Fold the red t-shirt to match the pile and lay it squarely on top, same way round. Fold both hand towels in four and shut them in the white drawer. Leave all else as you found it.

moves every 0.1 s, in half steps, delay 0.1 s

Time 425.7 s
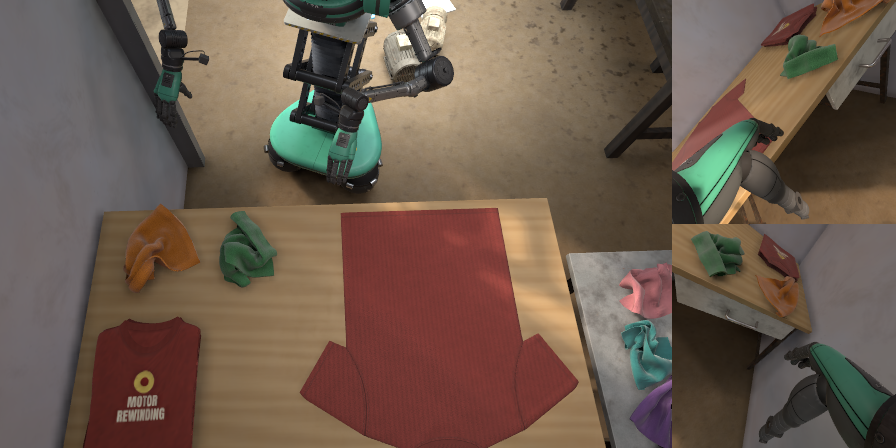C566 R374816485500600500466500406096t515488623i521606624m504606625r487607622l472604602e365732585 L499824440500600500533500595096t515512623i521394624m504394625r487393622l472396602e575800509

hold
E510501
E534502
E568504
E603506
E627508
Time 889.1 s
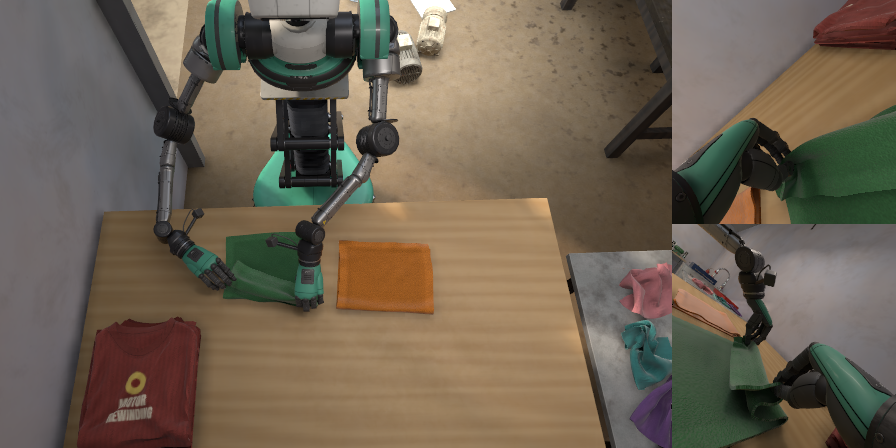C566 R421832351554574460560433456000t515541625i523553626m504551626r487547622l473549609e377799459 L477834337499599487503513599002t517459623i521442625m504443625r487447622l472445610e528786438

R496502518500492500500 L497500526512494500500
R496500516500492500500 L499500526512496500500
R496502518500490500500 L499500526514496500500
R496502518500490500500 L501500526514496500500
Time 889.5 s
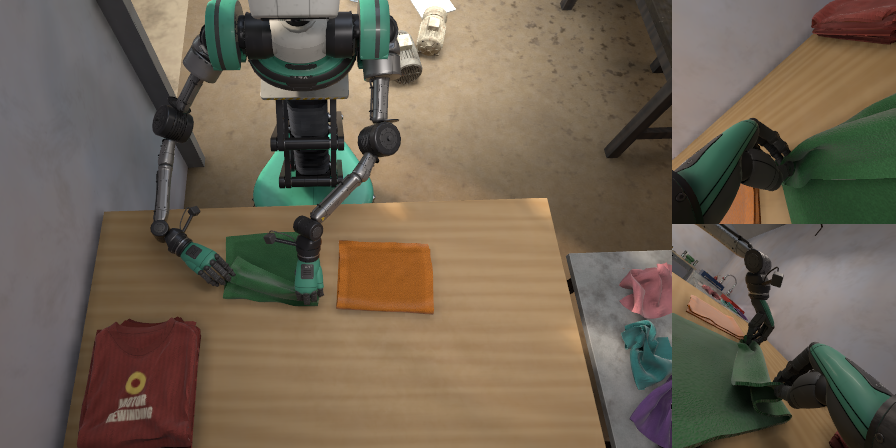C566 R420833355557574464563433461000t515541625i523553626m504551626r487547622l473549609e376799460 L476834343499600496499504600002t517460623i521442625m504443625r487447622l472445610e529786438

R496502518500492500500 L499500528512496498500
R496502518500492500500 L501500528508496498500
R496502518500490500500 L499500528506496500500
R496502518500490500500 L501500528506496500500
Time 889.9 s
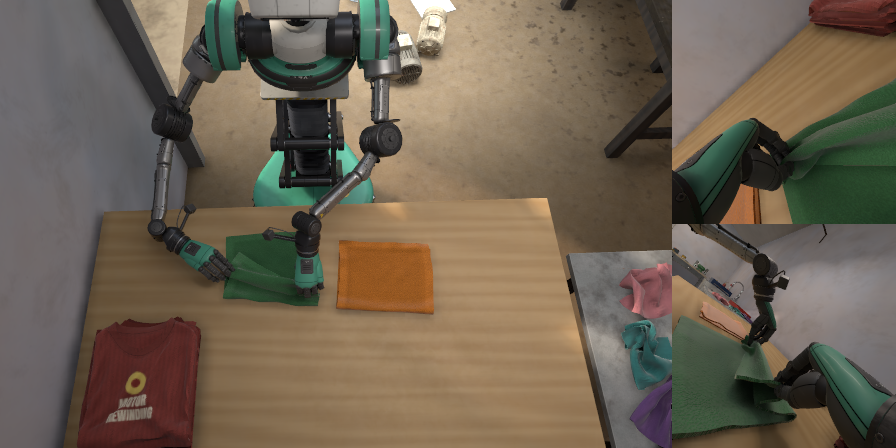C566 R419833358558574467565433464000t515541625i523553626m504551626r487547622l473549609e376799461 L477834348500600501497499600002t517460623i521442625m504443625r487447622l472445610e530788439

R496502520500490500500 L499502528506498500500e516504502
R496502520500490500500 L499502526506498500500
R496504520500490500500 L499502526504498500500
R498504520500490500500e492494500 L499502528504496500500
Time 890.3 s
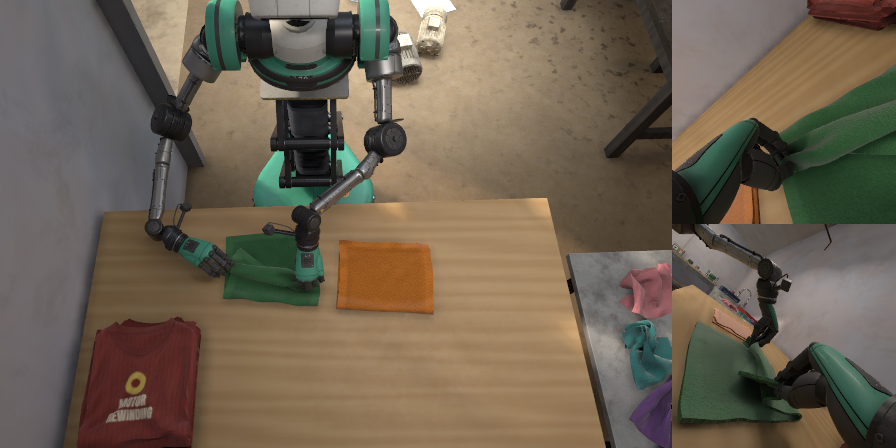C566 R419833362561574471567433469000t515541625i523553626m504551626r487547622l473549609e375799461 L476835354500600504495496600002t517460623i521442625m504443625r487447622l472445610e533789440

R498504520500490500500 L501504528506496500500
R498502520500488500500 L499502528506496500500
R498502520500490500500 L499502526504498500500
R498502520500490502500 L499502528504498500500
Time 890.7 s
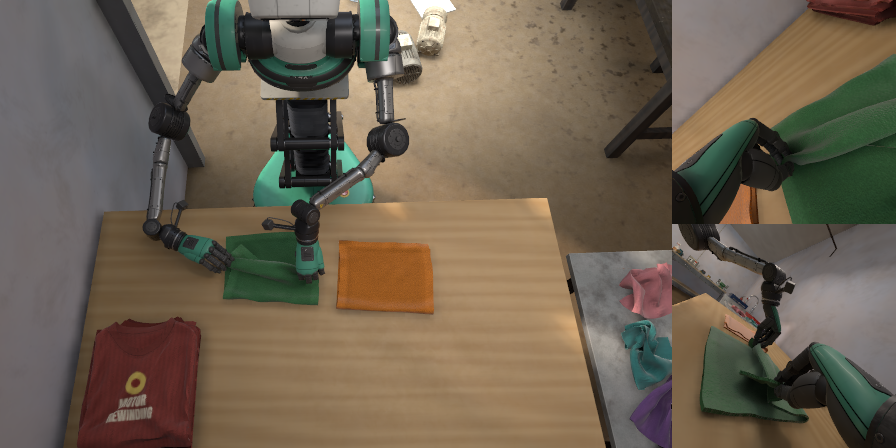C566 R418834366563574475569433473000t515541625i523553626m504551626r487547622l473549609e374798462 L476835359499600507492493599002t516460623i521442625m504443625r487447622l472445610e536791441

R498504522502490504500 L499504528
R498504522502490504500 L499502528
R498504520502490502500 L499504528
R498504520500492502500 L501504528500498500500
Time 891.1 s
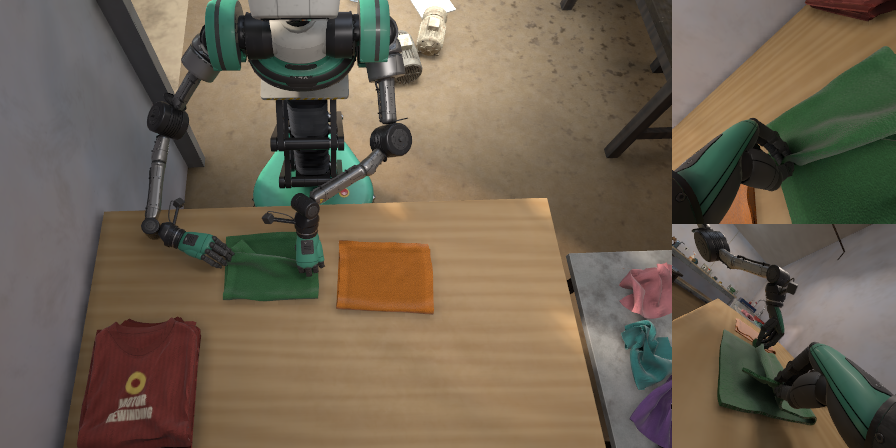C566 R418835371563575480572434478000t515541625i523553626m504551626r487547622l473549609e373798462 L476836365499600508492492599002t516460623i521442625m504443625r487447622l472445610e538793443

R500502516500492502500 L502504522
R500502514500494502500 L500504516
R500500506502496502500 L500502510
hold
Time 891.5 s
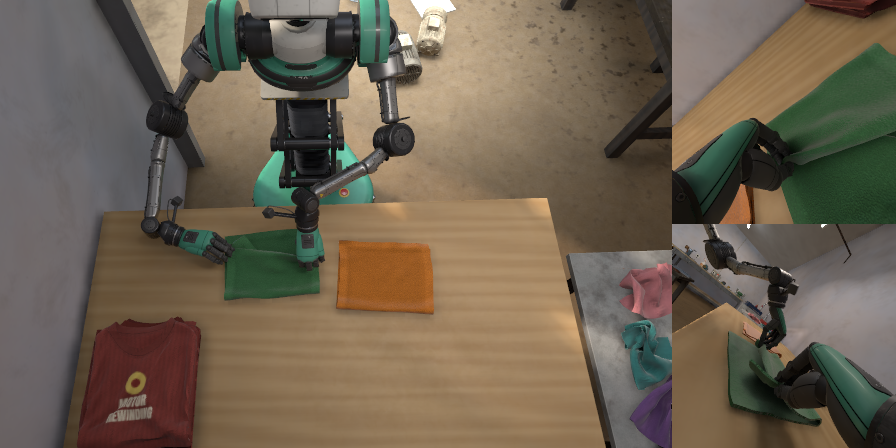C566 R418836373562576483574435480000t515541625i523553626m504551626r487547622l473549609e372797463 L476837368499600508491492599002t516460623i521442625m504443625r487447622l472445610e540795444

hold
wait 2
R500500502
R500500506 L500500504 B502500500
R500500510 L500500508 B504499500
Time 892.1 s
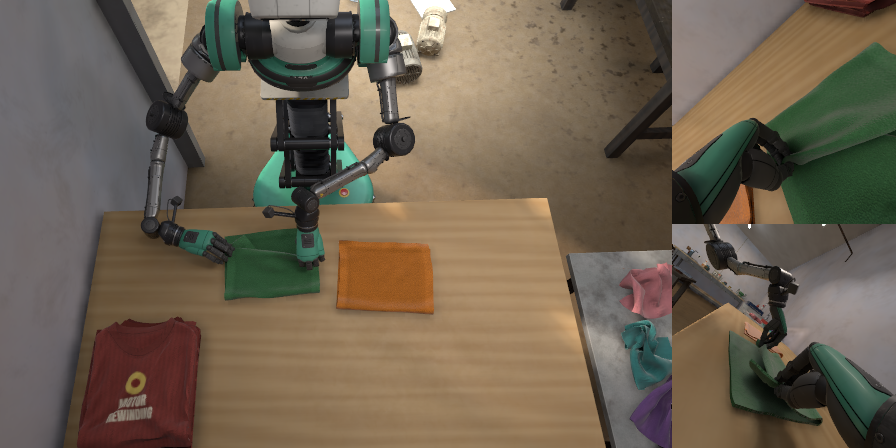C566 R418836374562577483574436480000t515541625i523553626m504551626r487547622l473549609e372797463 L476837368499600508491492599002t516460623i521442625m504443625r487447622l472445610e540795444

R500498512 L502500514 B506499500
R502500514 L502500516 B508499500
R502500520 L502500520 B510499500
R503500524 L503500524 B512499500
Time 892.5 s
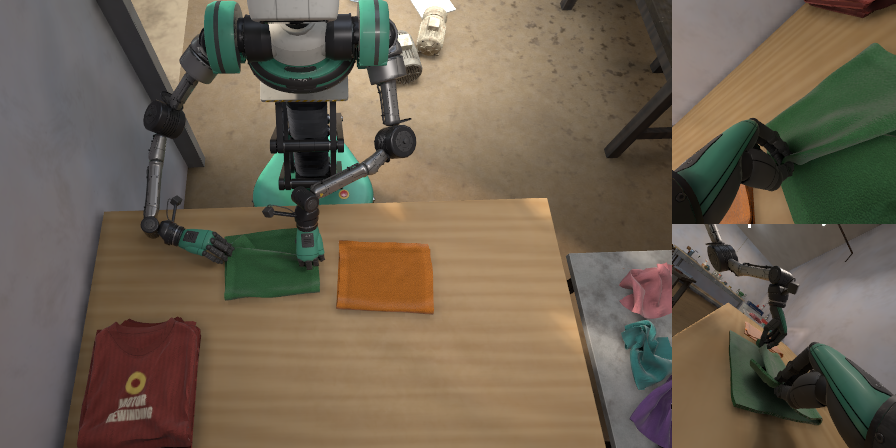C566 R417836374562577483574436480000t515541625i523553626m504551626r487547622l473549609e370798463 L476837369499600508491492599002t516460623i521442625m504443625r487447622l472445610e541796442

R503500526 L503502526 B513498500
R503500530 L503500528 B515498500
R503500532 L503500530 B516498500
R501500534e477494532 L503500534e518504508 B517498500
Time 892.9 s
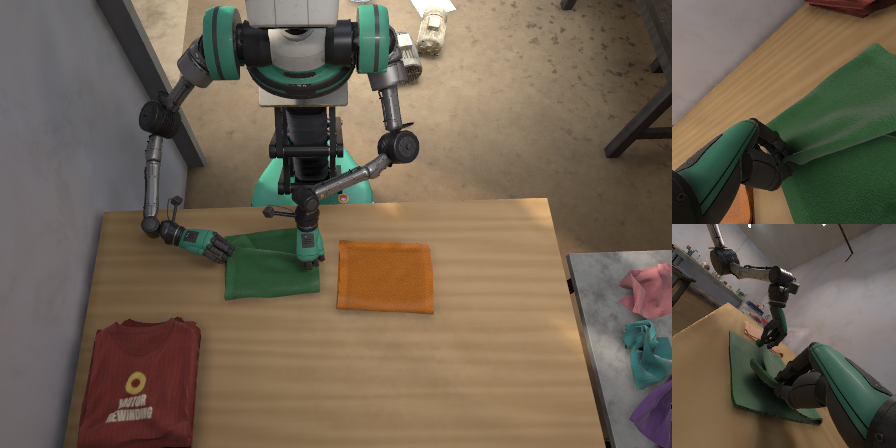C566 R417836374562577483574436480000t515541625i523553626m504551626r487547622l473549609e365798463 L476837368499600508491492599002t516460623i521442625m504443625r487447622l472445610e544798439

R503500534e477492530 L505502534e520502508 B517498500
R503500534 L503500536 B517498500
R503500534 L503500536 B517498500
R503500534 L503498534 B517498500
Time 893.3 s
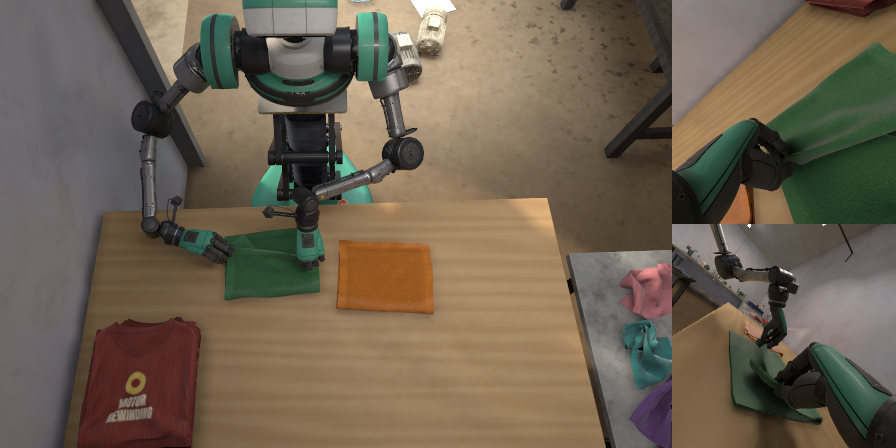C566 R417836373562577483574436480000t515541625i523553626m504551626r487547622l473549609e361797463 L476837369499600508491492599002t516460623i521442625m504443625r487447622l472445610e547799434

R503500534 L503500532 B517498500
R503500532 L503500530 B516498500
R503498530 L503500530 B515498500
R503498528 L503500528 B514498500
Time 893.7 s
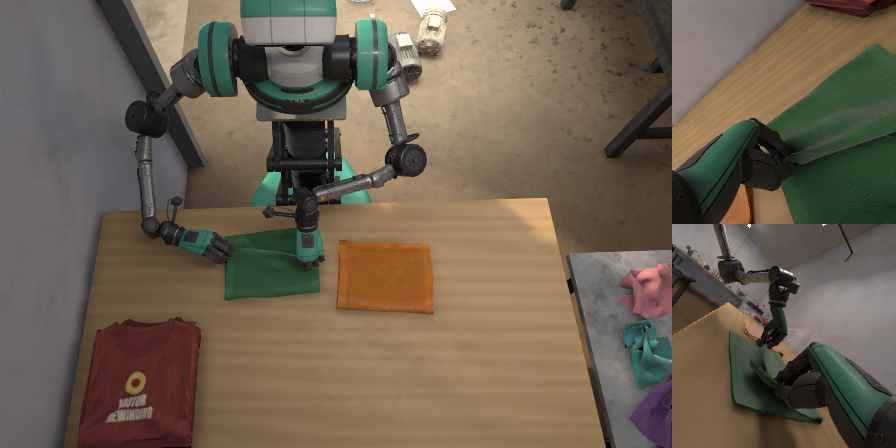C566 R417836373562577483574436480000t515541625i523553626m504551626r487547622l473549609e357796462 L476837368499600508491492599002t516460623i521442625m504443625r487447622l472445610e549801430

R503500526 L503500526 B512499500
R502500522500500498500 L502500522 B511499500
R502500518 L502500518 B509499500
R502498514 L502498514 B507499500
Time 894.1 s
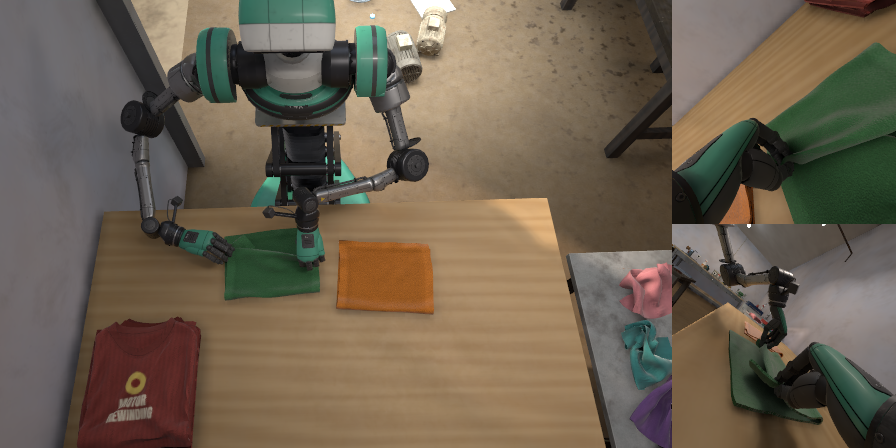C566 R417836373562576483574435480000t515541625i523553626m504551626r487547622l473549609e355795461 L476837368499600508491492599002t516460623i521442625m504443625r487447622l472445610e550802427

R502500510 L502500508 B504499500
L502498506
hold
hold
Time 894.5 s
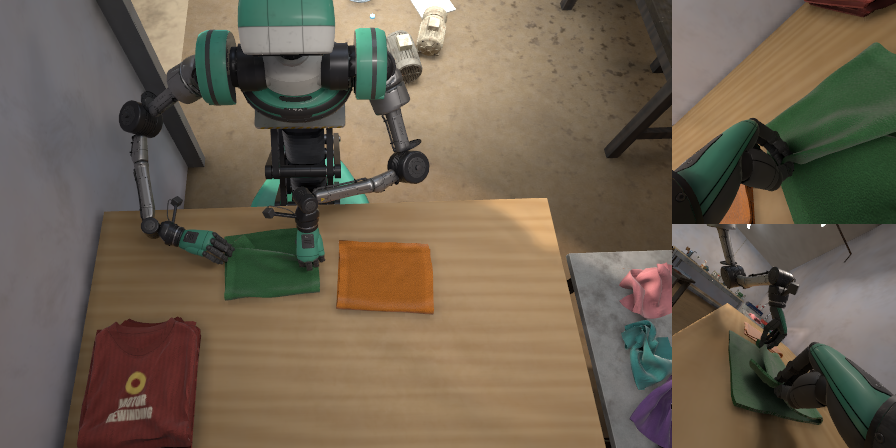C566 R417836373563576483574435480000t515541625i523553626m504551626r487547622l473549609e354795461 L476837368499600508491492599002t516460623i521442625m504443625r487447622l472445610e550802426

L500500500
hold
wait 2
R500494498504502496500 L500496500
R500490496508506494500 L500490498498500500500
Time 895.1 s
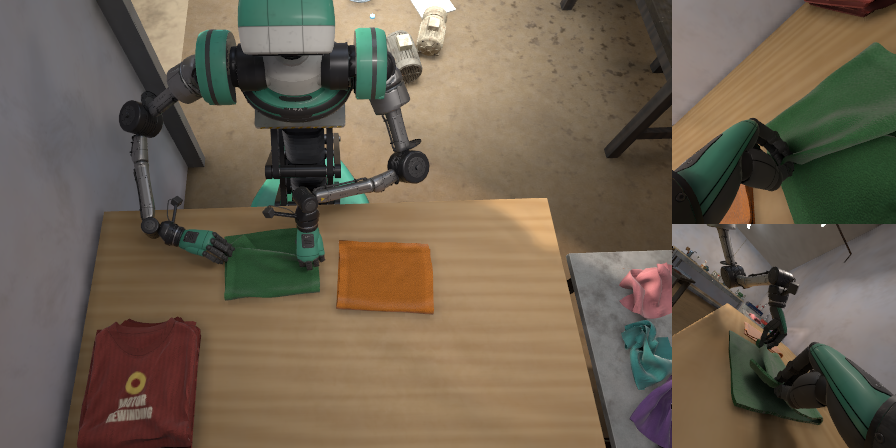C566 R417836373563576483574435480000t515541625i523553626m504551626r487547622l473549609e354795461 L476837368499600508491492599002t516460623i521442625m504443625r487447622l472445610e550802426

R500486492514512490500 L500484496496500500500
R500482492518516486500 L500482494494500500500
R500478490518516484500e502506510 L502482494494500500500
R500478488518516484500e508514510 L500480492494502500500
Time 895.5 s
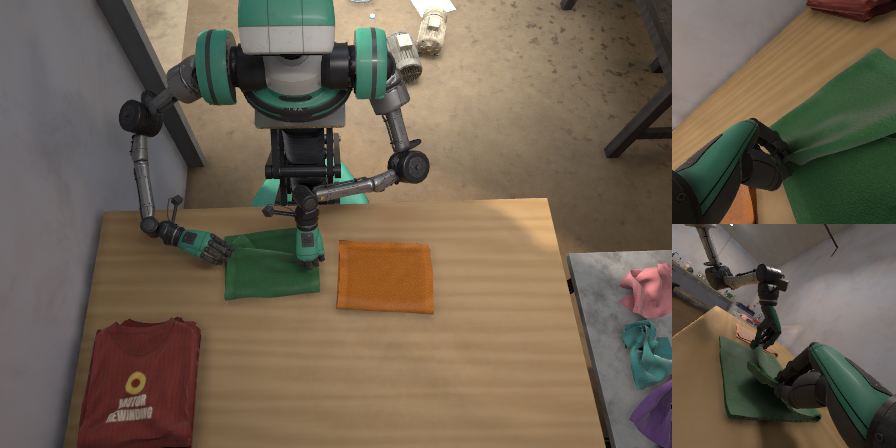C566 R418833372567573485566432467000t515541625i523553626m504551626r487547622l473549609e354795462 L476834367499600505491495599002t516460623i521442625m504443625r487447622l472445610e551801426

R500480486520516484500e512522512 L500480492494502500500
R500480486520516484500e514520512 L500480492494500500500
R498480486520516484500e510514510 L500482492494500498500
R500480486518516484500e508512510 L500480488494500498500
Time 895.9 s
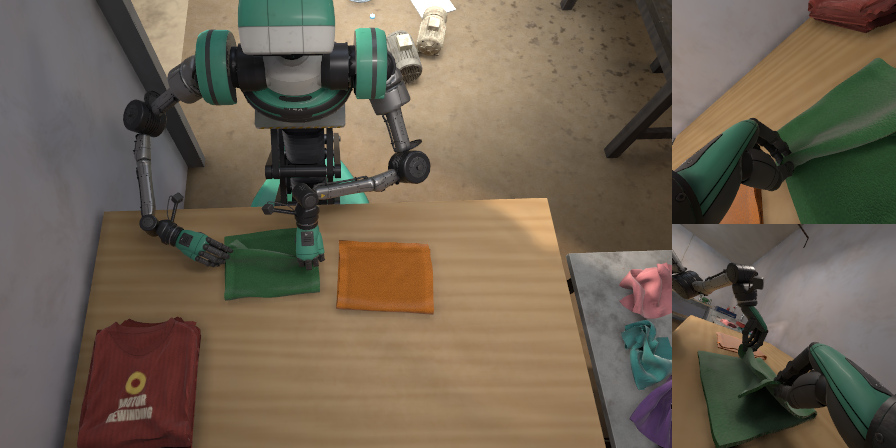C566 R418829369573567487554431452000t515541625i523553626m504551626r487547622l473549609e356798465 L476830365499600501492499600002t516460623i521442625m504443625r487447622l472445610e551800425

R500482484520518484500e510516510 L500484490494500500500
R500482484520518484500 L502484488494500500500
R500478482518516484500 L502484488494502500500
R500482484518516484500 L500484488494502500500
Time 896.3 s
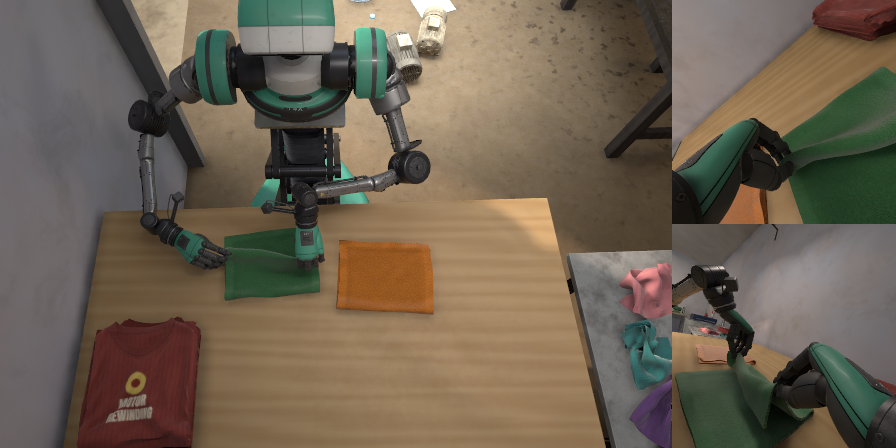C566 R418825366578561487540434436000t515541625i523553626m504551626r487547622l473549609e358800466 L476827363500600497492503600002t516460623i521442625m504443625r487447622l472445610e551799424

R500480484520516484500e502504506 L500484488494500500500
R500482484520516484500e506508508 L498484486492500500500
R500480480520516484500e504506504 L500486486
R502480478520516484500 L500484484494502500500
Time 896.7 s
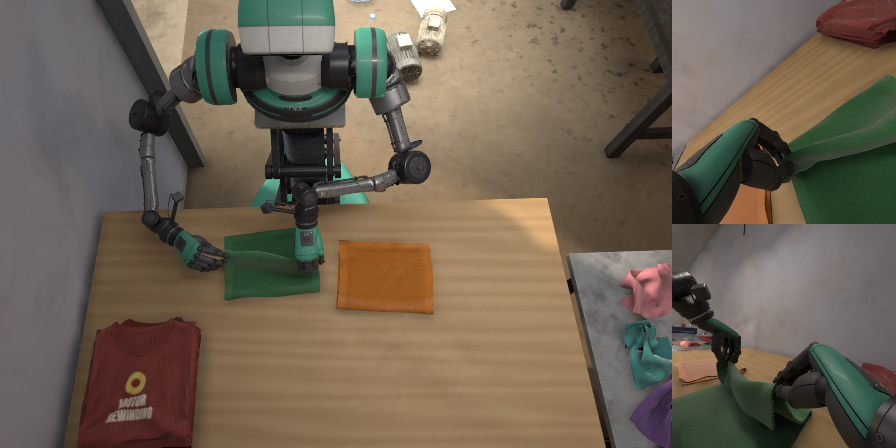C566 R418820362584553485524441423000t515541625i523553626m504551626r487547622l473549609e358801467 L476824360500600492493508599002t516459623i521442625m504443625r487447622l472445610e550798423

R503476474520516486500 L500482480494502500500
R503472470522516488500 L501480476494502500500
R501468466522516488500 L501478472496502500500
R501468464522516486500 L501478470496502500500
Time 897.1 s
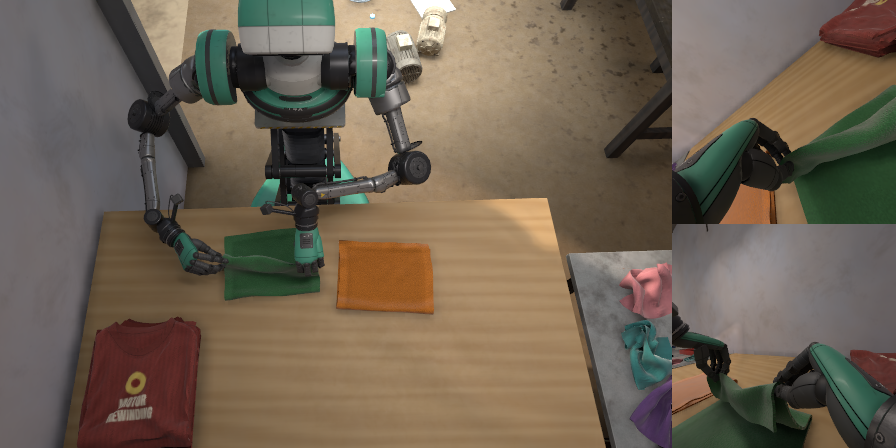C566 R419816357586548484512450414000t515541625i523553626m504551626r487547622l473549609e356798464 L476820356500599489494511599002t516459623i521442625m504443625r487447622l472445610e550796421

R503470462522516486500 L501480468494504500500
R505472460522516486500 L501482466
R503474460522516488500 L501482466496502500500
R503478460522516488500 L501484466496502500500
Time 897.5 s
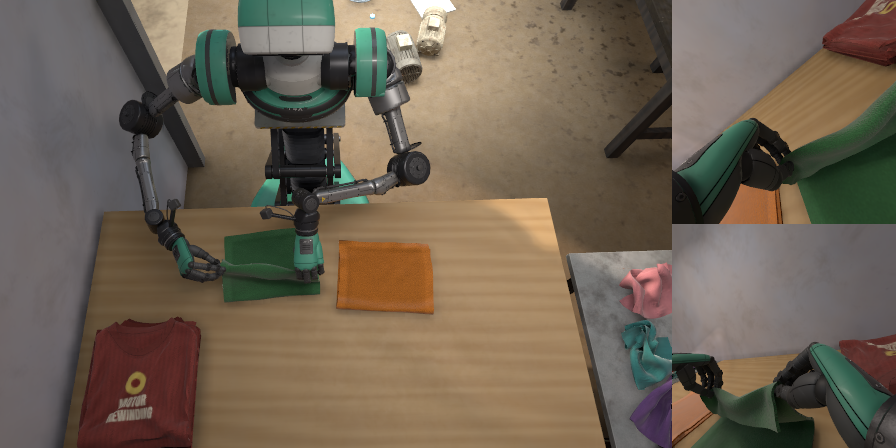C566 R419810349588543481498463407000t516541625i523553626m504551626r487547622l473549609e353792459 L476817349500599486496514599002t516459623i521442625m504443625r487447622l472445610e548794419

R501482460522518488500 L501488466494504500500
R503486462522516488500 L501492466494504500500
R503492460518512492500 L501496464e494488490
R503496454514508496500 L501502460e492486488
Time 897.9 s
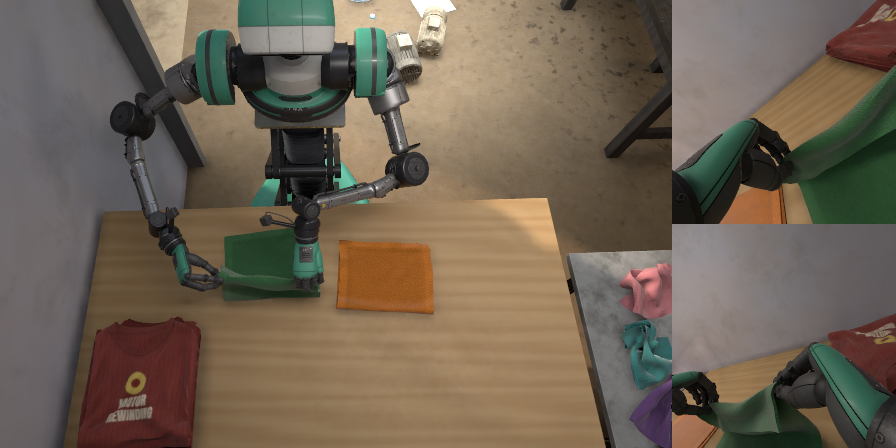C566 R420806340589539477485478404000t516541625i523553626m504551626r487547622l473549609e352786452 L477815342500599483498517599002t517459623i521442625m504443625r487447622l472445610e547792417

R503502450510504500500 L501508456498500500500
R505506448510502504500e515482448 L501516454
R505510448508500506500e519484448 L501522452
R505510448508500508500e523488450 L499526454
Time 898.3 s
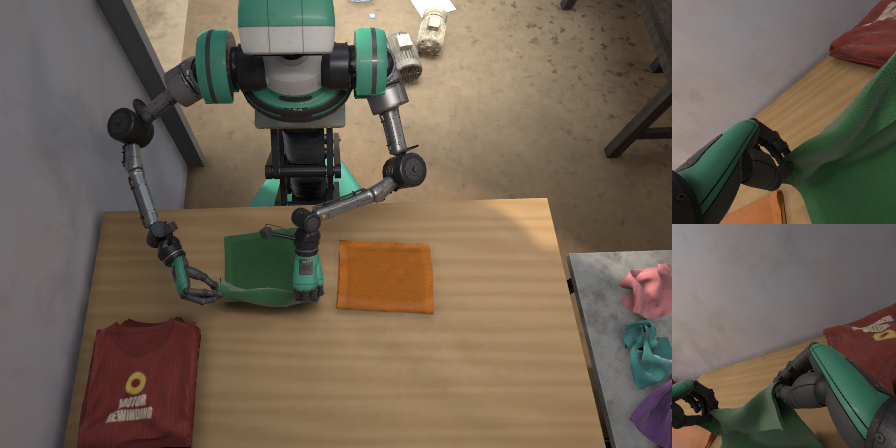C566 R421807330589541478483485403000t516541625i523553626m504551626r487547622l473549609e355783442 L477817333501599483498517599002t517459623i521442625m504443625r487447622l472445610e544790415

R505516450508500508500e527496453 L501530456
R505516452508500508500 L501532458500500502500
R505518452504500510500 L501538460504500502500
R505518454502500510500 L501538462506500502500
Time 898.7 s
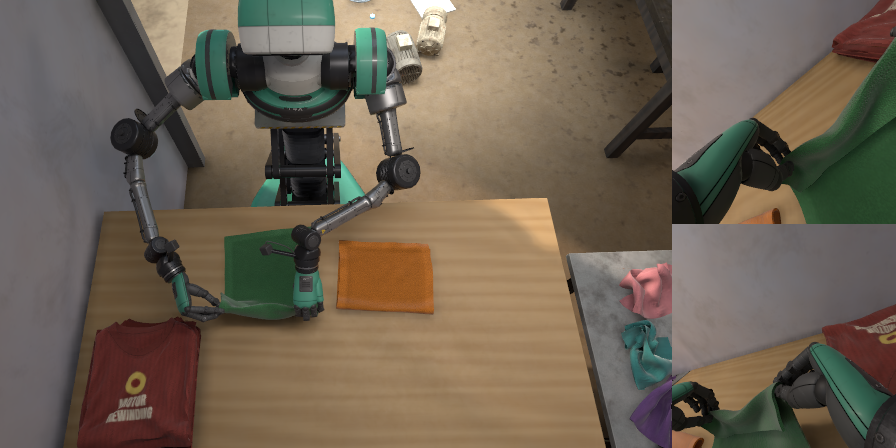C566 R421811321587546481484490402000t516541625i523553626m504551626r487547622l473549609e361783433 L477823324500599483498517599002t517459623i521442625m504443625r487447622l472445610e539790414

R505520458500502512500 L501540466508500500500
R505522462500502512500 L501542470508500500500
R505518470500502510500 L498536478506500500500
R504516480500500508500 L500528486504500500500
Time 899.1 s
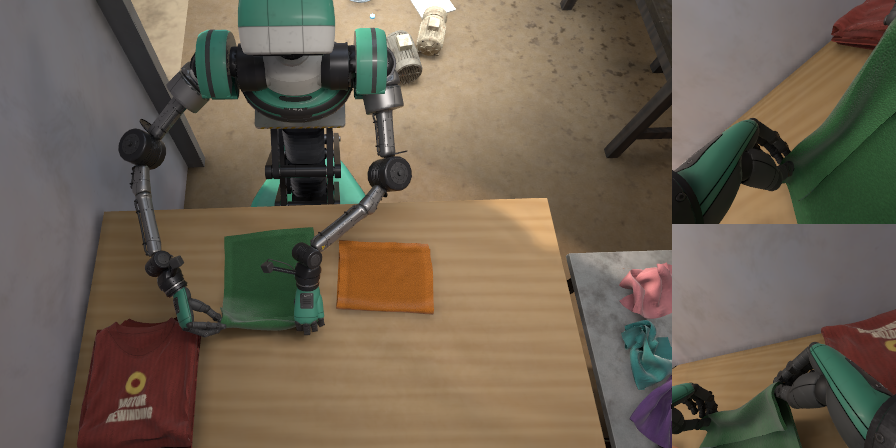C566 R422815312583552481484489402000t516541625i523553626m504551626r487547622l473549609e367783426 L477832318500599489498511599002t517459623i521442625m504443625r487447622l472445610e533789412

L500514494
hold
L500500502500500500500
hold
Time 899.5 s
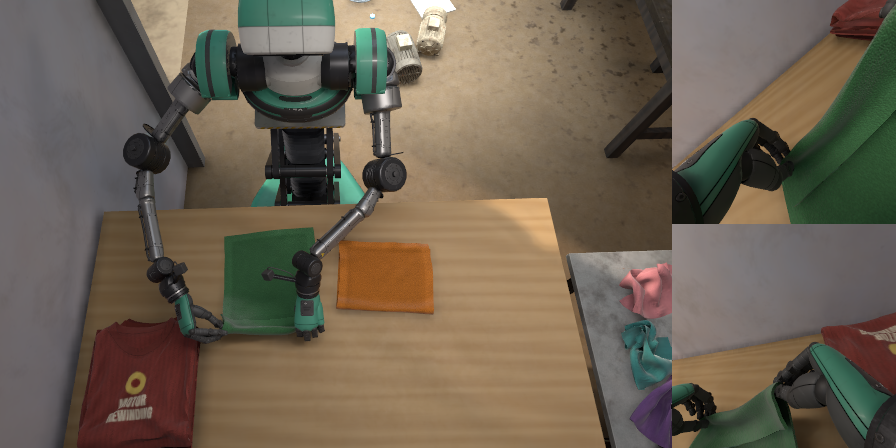C566 R423817311582555481485488402000t516541625i523553626m504551626r487547622l473549609e368783425 L477834316500600491498509600002t517459623i521442625m504443625r487447622l472445610e531789412

R500500500
hold
Rt501515494i498489496m500496497l499501500
R500500500t500508497i498496498m500500499r500504500l499504500
Rt500499499i498501499m500504499r500507500l499508501
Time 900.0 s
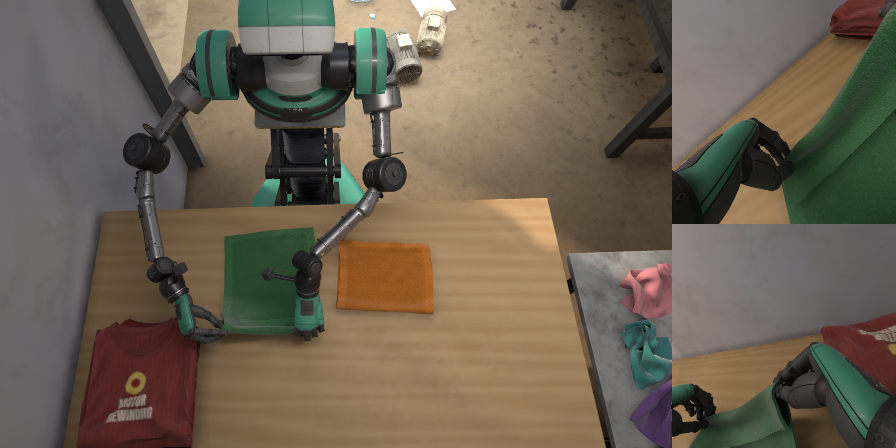C566 R423817310582555481485488402000t515541625i522554627m504551625r487548622l472550609e369784425 L477835317500600491498509600002t517459623i521442625m504443625r487447622l472445610e531789412

Rt500496500i499506500m500505500r500510500l500507500
R500498500t500495500i499502499m500505500r500506500l500505500
Ri500501499m500503500l501503499
Rt500499500m500501500
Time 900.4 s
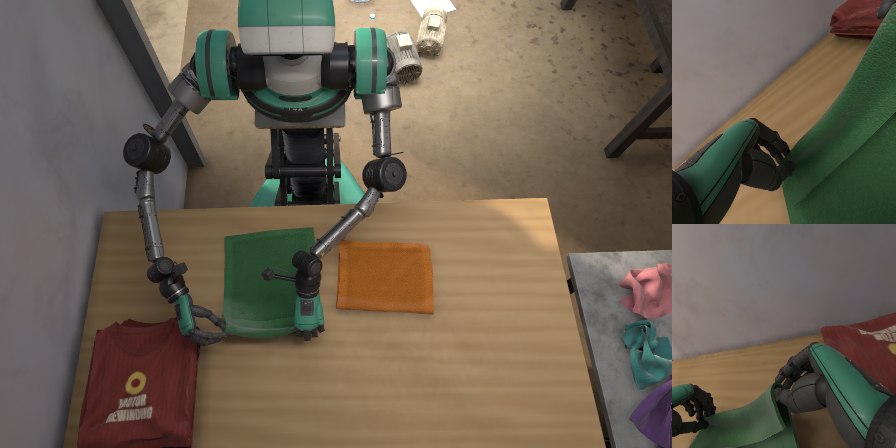C566 R423817310582555481485488402006t515537625i521557626m504557625r487557622l472558609e369784425 L477835317500600491498509600002t517459623i521442625m504443625r487447622l472445610e531789412

Rl500501500
R500500498t500496500i500504500m500504500r500505500l500505500 Lt500492497
Lt499498499i500503499m500500499r500497500l500496500
R500498496t500496500i500504500m500504500r500505500l500505500 Lt499508501i500497500m500495500r500492500l499491500
